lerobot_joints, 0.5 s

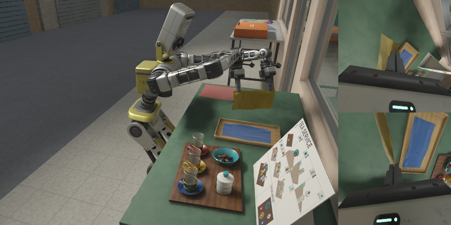R joints 110 3 -94 77 96 -102 52, 469 2 181, 17 -23 -96, 32 -91 27, 2. L joints 92 11 -65 42 -93 84 50, 646 65 179, 23 -41 -88, 29 -83 47, 2. Torso joints 290. Base. Camera 417 -1468 755, -21 87 -45, 97 24 0
{"right_j1.pos": 109.7, "right_j2.pos": 3.5, "right_j3.pos": -93.7, "right_j4.pos": 76.9, "right_j5.pos": 96.0, "right_j6.pos": -101.7, "right_j7.pos": 51.7, "right_grip.pos": 2, "left_j1.pos": 91.8, "left_j2.pos": 11.5, "left_j3.pos": -65.3, "left_j4.pos": 42.1, "left_j5.pos": -93.2, "left_j6.pos": 83.7, "left_j7.pos": 50.2, "left_grip.pos": 2, "t1.pos": 290.4, "forward.pos": 0.0, "left.pos": 0.0, "turn_left.pos": 0.0}

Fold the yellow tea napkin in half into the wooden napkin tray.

{"right_j1.pos": 109.8, "right_j2.pos": 3.4, "right_j3.pos": -93.7, "right_j4.pos": 77.0, "right_j5.pos": 96.1, "right_j6.pos": -101.8, "right_j7.pos": 51.8, "right_grip.pos": 1, "left_j1.pos": 91.7, "left_j2.pos": 11.6, "left_j3.pos": -65.4, "left_j4.pos": 42.5, "left_j5.pos": -93.3, "left_j6.pos": 83.6, "left_j7.pos": 50.5, "left_grip.pos": 2, "t1.pos": 290.4, "forward.pos": -1.2, "left.pos": 0.0, "turn_left.pos": -15.7}
